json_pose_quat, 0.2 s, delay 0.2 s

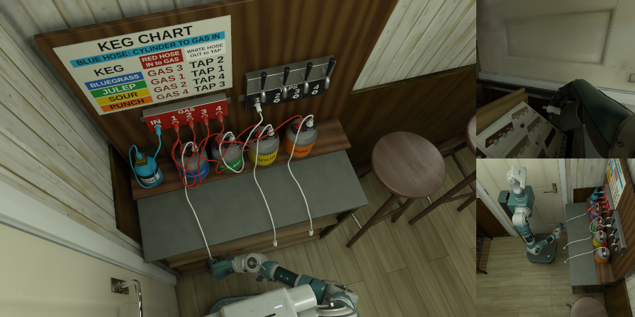R 323 126 662, 58 49 -65, -62 78 3, 9, tips 14 33 124, 24 58 125, 6 57 125, -10 43 56, -22 42 51. Base. Camera 129 40 2057, 42 -5 -91, -11 -99 0
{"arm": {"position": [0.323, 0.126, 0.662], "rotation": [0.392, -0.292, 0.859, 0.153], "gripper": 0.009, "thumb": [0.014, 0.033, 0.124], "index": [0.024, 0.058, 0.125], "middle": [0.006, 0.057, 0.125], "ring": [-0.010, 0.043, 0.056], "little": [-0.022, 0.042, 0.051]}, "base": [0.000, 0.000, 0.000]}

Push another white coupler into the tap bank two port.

{"arm": {"position": [0.320, 0.117, 0.752], "rotation": [0.405, -0.306, 0.848, 0.155], "gripper": 0.000, "thumb": [0.016, 0.050, 0.118], "index": [0.022, 0.048, 0.121], "middle": [0.005, 0.049, 0.121], "ring": [-0.010, 0.042, 0.056], "little": [-0.021, 0.041, 0.052]}}
